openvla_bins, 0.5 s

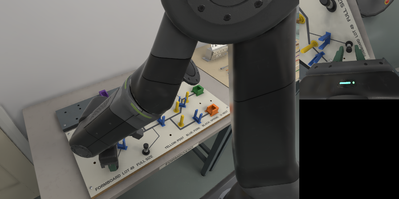R -119 200 589, -2 72 69, 19 68 -71, 35. Base. Camera 591, 2 -72 -69

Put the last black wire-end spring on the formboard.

134 64 60 128 128 128 178 128 128 128
